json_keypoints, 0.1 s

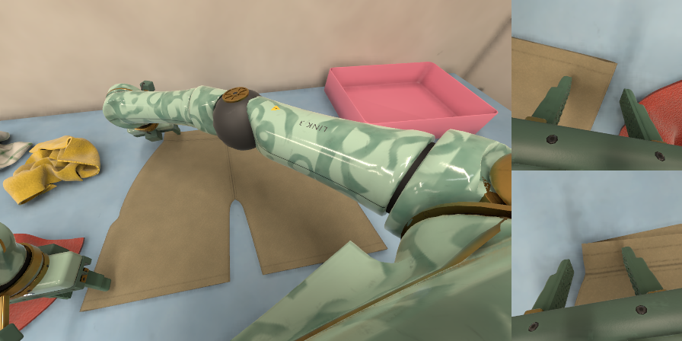R 730 -100 34, 45 -30 -84, -42 -90 9, 60. L 404 180 34, -3 -6 -100, 42 91 -6, 60. Base. Head -35 52. Camera 162 -43 484, 50 -35 -79, -57 -82 0
{"right": {"points": [676.0, -64.5, 135.1, 747.0, -63.9, 30.5, 713.5, -136.2, 37.9]}, "left": {"points": [407.1, 186.6, 153.5, 420.4, 216.0, 31.2, 386.9, 143.4, 36.3]}, "base": [0.0, 0.0, 0.000], "head": [-0.609, 0.909]}

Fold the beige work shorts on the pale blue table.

{"right": {"points": [675.9, -65.2, 129.4, 747.0, -64.6, 24.8, 713.4, -136.9, 32.2]}, "left": {"points": [406.3, 186.5, 148.0, 419.2, 216.0, 25.6, 386.4, 143.2, 30.8]}, "base": [0.1, 0.0, 0.001]}
